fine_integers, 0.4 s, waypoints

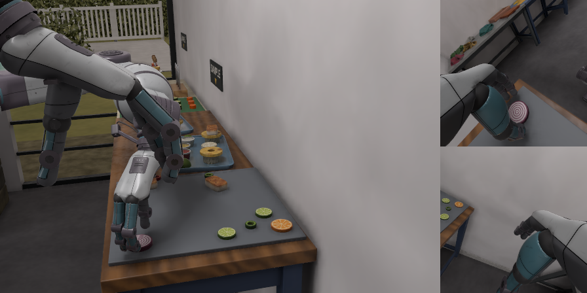R 582 -329 312, 1 0 -100, 100 0 1, 119, tips 21 -14 152, 30 130 154, 6 130 155. L 561 -16 44, -1 0 -100, 26 96 0, 67, tips 21 -14 153, 34 -101 155, 9 -102 154. Camera 679 -805 496, 7 94 -33, 100 -9 -3
58211,-32900,31202,22142,22181,172,11900,2131,-1359,15191,2994,12960,15360,576,13027,15451,56095,-1565,4402,-4147,-31048,-43,6672,2142,-1430,15330,3389,-10113,15458,899,-10170,15440

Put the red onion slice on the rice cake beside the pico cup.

58210,-32897,31228,22141,22182,172,11900,2124,-1353,15192,2996,12954,15362,572,13023,15453,56124,-1658,2851,-4144,-31050,-33,6599,2076,-1416,15330,3392,-10061,15456,901,-10149,15436
